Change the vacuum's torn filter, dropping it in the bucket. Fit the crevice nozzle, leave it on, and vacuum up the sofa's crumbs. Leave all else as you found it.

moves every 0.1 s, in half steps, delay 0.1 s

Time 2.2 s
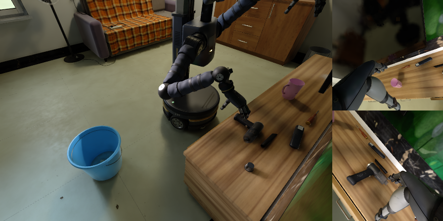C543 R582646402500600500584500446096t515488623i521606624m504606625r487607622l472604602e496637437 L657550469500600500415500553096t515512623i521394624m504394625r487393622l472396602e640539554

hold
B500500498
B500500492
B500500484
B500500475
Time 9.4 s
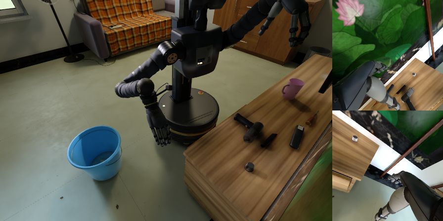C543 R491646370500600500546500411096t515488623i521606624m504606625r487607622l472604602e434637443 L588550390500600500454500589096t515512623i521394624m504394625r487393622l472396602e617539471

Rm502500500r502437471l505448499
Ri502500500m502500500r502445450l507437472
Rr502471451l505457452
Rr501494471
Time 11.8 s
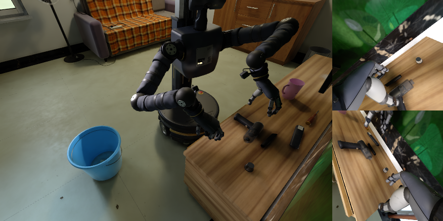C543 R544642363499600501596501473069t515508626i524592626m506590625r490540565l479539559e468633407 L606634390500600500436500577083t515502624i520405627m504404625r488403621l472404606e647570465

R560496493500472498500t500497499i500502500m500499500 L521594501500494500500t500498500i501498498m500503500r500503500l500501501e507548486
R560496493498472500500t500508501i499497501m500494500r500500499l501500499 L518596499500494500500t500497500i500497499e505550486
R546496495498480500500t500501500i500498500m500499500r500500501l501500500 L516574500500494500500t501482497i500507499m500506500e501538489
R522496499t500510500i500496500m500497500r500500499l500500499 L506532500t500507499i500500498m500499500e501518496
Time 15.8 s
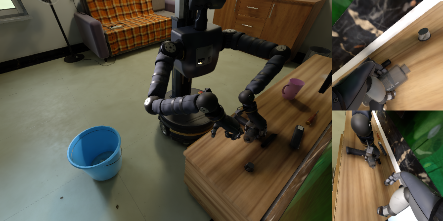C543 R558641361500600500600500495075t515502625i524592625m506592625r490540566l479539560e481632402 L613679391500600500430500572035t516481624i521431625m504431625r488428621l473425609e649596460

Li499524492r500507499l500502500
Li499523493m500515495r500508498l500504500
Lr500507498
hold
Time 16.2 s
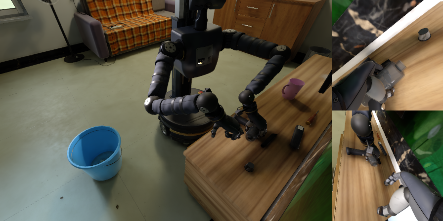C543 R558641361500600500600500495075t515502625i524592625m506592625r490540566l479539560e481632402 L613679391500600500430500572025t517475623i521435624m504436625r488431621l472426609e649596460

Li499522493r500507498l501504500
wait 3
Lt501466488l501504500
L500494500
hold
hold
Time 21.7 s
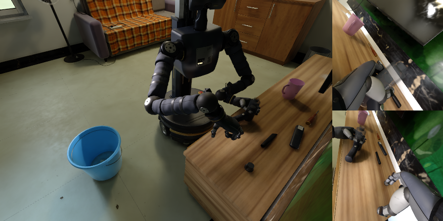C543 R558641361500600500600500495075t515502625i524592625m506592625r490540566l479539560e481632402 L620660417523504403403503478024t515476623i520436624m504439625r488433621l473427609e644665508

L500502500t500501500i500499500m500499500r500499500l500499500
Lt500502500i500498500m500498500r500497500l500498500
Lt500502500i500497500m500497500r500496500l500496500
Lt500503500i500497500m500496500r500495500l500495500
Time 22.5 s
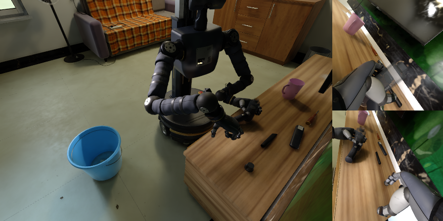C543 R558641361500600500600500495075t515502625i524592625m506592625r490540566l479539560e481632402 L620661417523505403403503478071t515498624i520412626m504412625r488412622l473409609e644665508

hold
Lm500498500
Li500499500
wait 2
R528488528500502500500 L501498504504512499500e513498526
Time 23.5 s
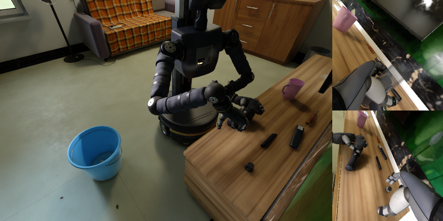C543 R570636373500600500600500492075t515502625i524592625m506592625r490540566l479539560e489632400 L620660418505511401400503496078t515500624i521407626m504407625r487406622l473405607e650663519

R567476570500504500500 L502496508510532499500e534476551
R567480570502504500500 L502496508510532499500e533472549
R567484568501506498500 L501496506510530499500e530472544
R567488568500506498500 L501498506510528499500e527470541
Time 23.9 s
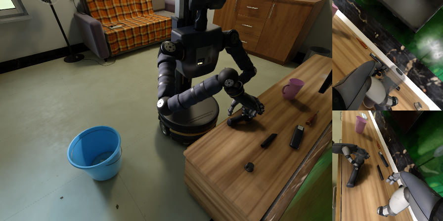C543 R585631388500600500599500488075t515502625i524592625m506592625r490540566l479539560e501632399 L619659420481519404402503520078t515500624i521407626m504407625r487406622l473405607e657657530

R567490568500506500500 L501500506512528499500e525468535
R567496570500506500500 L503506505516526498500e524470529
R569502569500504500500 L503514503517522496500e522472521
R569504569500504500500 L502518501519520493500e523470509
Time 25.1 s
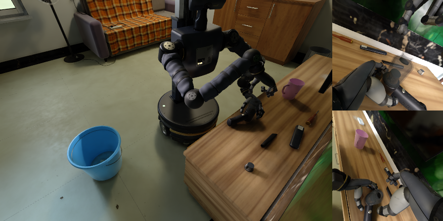C543 R619631422500600501598500478075t515502625i524592625m506592625r490540566l479539560e530624403 L619669422454550427416500554078t515499624i521407626m504407625r487406622l473405607e668644535

Lt500493500i500504500m500505500r500505500
Lt500494500i500504500m500505500r500505500l499508501
Lt500494500i500504500m500505500r500505500
Lt500495500i500504500m500505500r500505500l500506500
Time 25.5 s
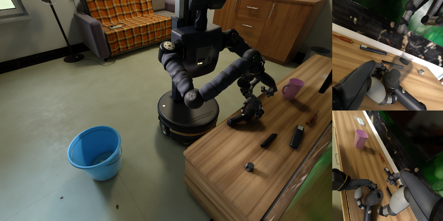C543 R618631422500600501598500478075t515502625i524592625m506592625r490540566l479539560e530624403 L619669422454550427416500554064t515491624i521412625m504413625r488413622l473413609e668644535

Lt500495500i500505500m500505500r500505500l500505500
Lt500496500i500505500m500505500r500505500l500505500
Lt500501500i500505500m500505500r500505500l500506500
Li500505500m500505500r500505500l500505500
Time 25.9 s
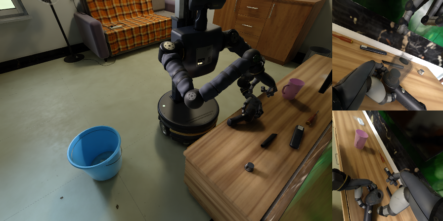C543 R618631422500600501598500478075t515502625i524592625m506592625r490540566l479539560e530624403 L619669422454550427416500554053t515487624i521419625m504420625r488420622l473421609e668644535

Li500505500m500505500r500505500l500505500
Li500505500m500499500r500505500l500505500
Li500505500r500505500l500505500
Li500505500m500498500r500505500l500505500
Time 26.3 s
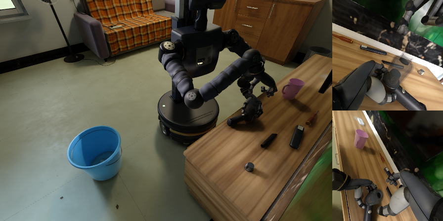C543 R618631422500600501598500478075t515502625i524592625m506592625r490540566l479539560e530624403 L619669422454550427416500554052t515489624i521423626m504422625r488425622l473427609e668644535

Lt501492500i500503500m500502500r500501500l500499500
Lt502478497i500509498m500507499r500502500
Lt503464493i500515497m500510498r500504499
Lt503463491i499518495m500509498
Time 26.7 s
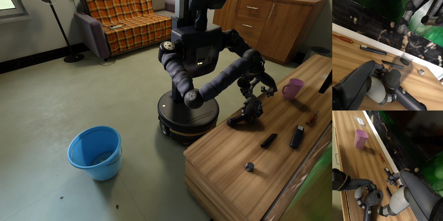C543 R618631422500600501598500478075t515502625i524592625m506592625r490540566l479539560e530624403 L619669422454550427416500554048t515487624i521425626m504423625r487426622l473427609e668644535

Lt502462490i499521495m500511498r500506499l500501500
Lt502463490l500502500
Lr501506499
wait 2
R500536500t500503500i500498500m500498500r500500499l500500499
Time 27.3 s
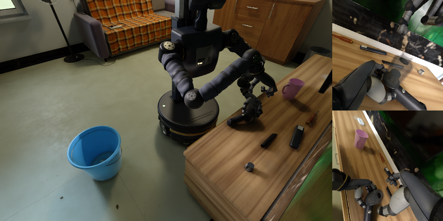C543 R618631422500600501598500478075t515502625i524592625m506592625r490540566l479539560e530624403 L619669422454550427416500554046t515486624i521426626m504424625r487426622l473428609e668644535

R500572500499500502500t500512501i500493501m500494500r500500497l500500498
R500574500t500506500i500496500m500497500r500500499l500500499
R500556500t500498500i500501500m501500500r500500501
R500546500t500494499m500502500l500500501
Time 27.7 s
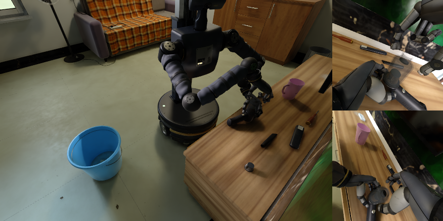C543 R619644422499600500598501478063t515509625i523587626m506588625r490540565l478539559e526632404 L619669422454550427416500554046t515486624i521426626m504424625r487426622l473428609e668644535

R500536500r500500501
R500522500m500501500
R500506500
hold
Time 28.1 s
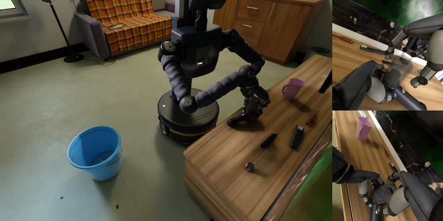C543 R619651422499600500598501478072t515504624i524590625m506590625r490540566l478539559e525635405 L619669422454550427416500554046t515486624i521426626m504424625r487426622l473428609e668644535

Rt500505500i500496500m500496500
Rt500506500i500495500m500495500 Lt501463489
Rt500506500m500495500
Rt500505500i500495500m500495500
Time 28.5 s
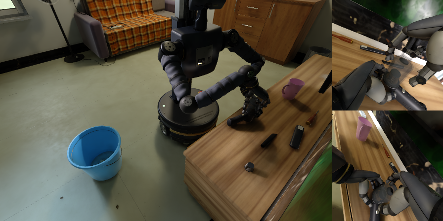C543 R618651422499600500598501478061t515509624i524586625m506585625r490540566l478539559e525635405 L619669422454550427416500554046t515486624i521426626m504424625r487426622l473428609e668644535

Rt500505500i500495500m500495500
Rt500505500i500495500m500495500
Rt500504500i500495500m500495500
Rt500504500i500495500m500495500
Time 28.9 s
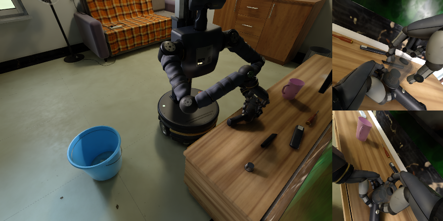C543 R618651422499600500598501478051t515514624i523580625m506580625r490540566l478539559e525635405 L619669422454550427416500554046t515486624i521426626m504424625r487426622l473428609e668644535

Rt500504500i500495500m500495500
Rt500499500i500495500m500495500
Rt501514498i500493499m500493498r500500499l501500499
Rt502531493i499486498m500487496r500500497l501500497
Rt504543486i498480495m499481493
Rr500500497
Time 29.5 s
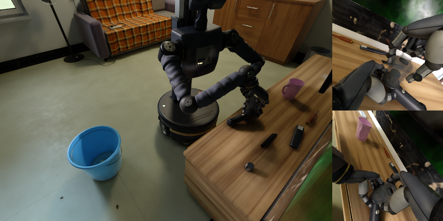C543 R619651422499600500598501478045t516516624i524577625m506576625r490540564l479539558e525635405 L619669422454550427416500554046t515486624i521426626m504424625r487426622l473428609e668644535

Rt503543485i498477494m499478492r500500497l501500498
Rr500500497l501501498
Rr500500497l501501498
R500500500500498500500r500500497l500500498
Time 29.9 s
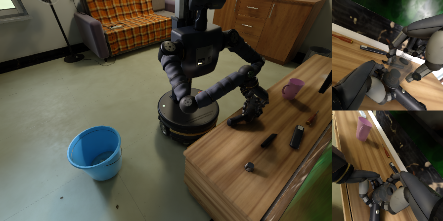C543 R619651422499600500598501478044t516517624i525576625m506576625r490540561l479540555e525635405 L619669422454550427416500554046t515486624i521426626m504424625r487426622l473428609e668644535

R500500500500484500500 Lt500463490m501511497
R500500500502470500500r500501497l500500498
R500500500502466500500
R500500500500464498500
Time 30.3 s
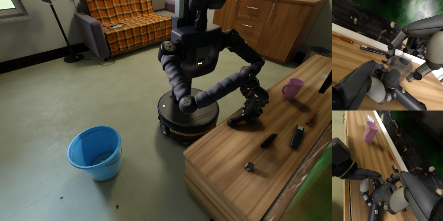C543 R619651422499600501600501496044t517517624i524576625m506576625r491541558l479540552e524634405 L619669422454550427415500553046t515486624i521426626m504424625r487426622l473428609e668644535

R500500500500462498500m500479493r499501499l500501499
R500500500500464500500
R500500500502464500500
R500500500502464500500r500501499l500501499
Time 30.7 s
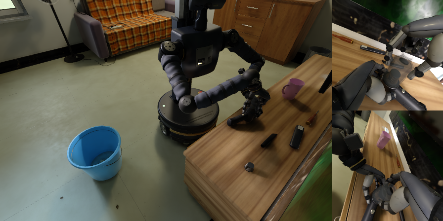C543 R619651422499600500597501524044t516517624i525576625m506576625r490541557l479541552e524633404 L619669422454550427415500553046t515486624i521426626m504424625r487426622l473428609e668644535

R500500500500464500500
R498500500500464500500
R498502499500464500500
R500500498500468500500
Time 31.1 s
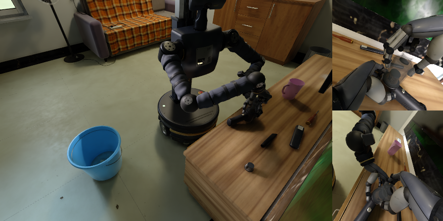C543 R618651422499600500587501549044t515517624i525576625m506576625r490542556l478542551e526631404 L619669422454550427416500554046t515486624i521426626m504424625r487426622l473428609e668644535

R500494500500480500500
R500484500
R500474500
R500466500
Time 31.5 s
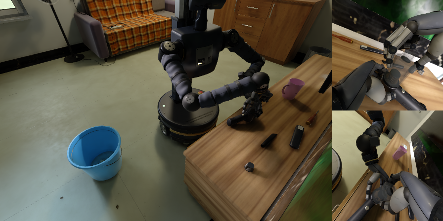C543 R618647422499600500582501557044t515517624i525576625m506576625r490542556l478542551e528629404 L619669422454550427416500554046t515486624i521426626m504424625r488426622l473428609e668644535

R500456500
R500452500
R500468500
hold
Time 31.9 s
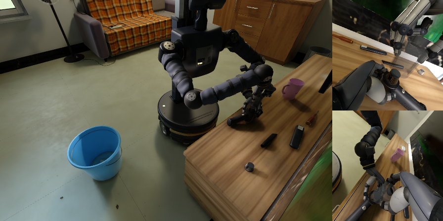C543 R618639422499600500582501557044t515517624i525576625m506576625r490542556l478542551e530624403 L619669422454550427416500554046t514486624i521426626m504424625r488426622l473428609e668644535

hold
hold
R478500462500504500500
R456500424500510498500
R446506410501512498500
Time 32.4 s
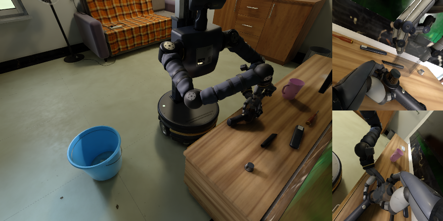C543 R615639416499600500584501555044t515517624i525576625m506576625r490542556l478542551e525624401 L619669422454550427416500554046t514486624i521426626m504424625r488426622l473428609e668644535

R449512414500510500500e442500484
R456524422500510500500e448504488
R463538433500508500500
R475554457500506500500
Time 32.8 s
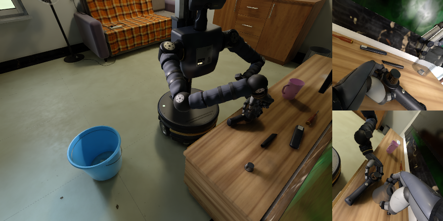C543 R604644397500600501588500547044t515517624i525576625m506576625r490542556l478542551e513626398 L619669422454550427416500554046t514486624i521426626m504424625r488426622l473428609e668644535

R489564480
R497572495t505543485i496478495r500501500
R500572500
R500566500
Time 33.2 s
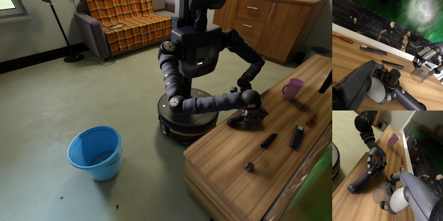C543 R602660394500600501589500546044t515517624i524576625m506576625r490543556l478542551e510633401 L619669422454550427416500554046t514486624i521426626m504424625r488426622l473428609e668644535

R500556500
R500542500
R500528502t503533490i498482496m500484495
R500512502t501512498i499494499m500494499
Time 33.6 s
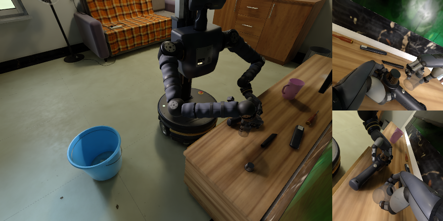C543 R602669394500600501589500546044t516517624i523576625m506576625r490543556l478542551e509638403 L619669422454550427416500554046t514486624i521426626m504424625r488426622l473428609e668644535

Rt500499500i500501500m500501500
Rt500498500i500502500m500502500
Rt500497500i500503500m500503500
Rt500497500i500504500m500504500
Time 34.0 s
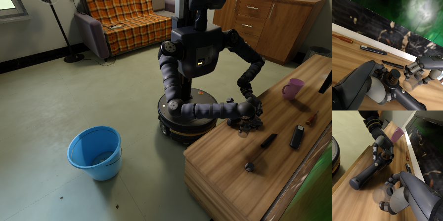C543 R602670394500600500589500546049t516514624i523578625m506578625r490543556l478542551e509638403 L619669422454550427416500554046t514486624i521426626m504424625r488426622l473428609e668644535

Rt500488500i500512500m500512500r500499502l500498504
R500500500t500491500i500509500m500509500r500498506l500499503
Rt500495500i500504500m500505500r500499504l501498506
Rr500499503l500499503
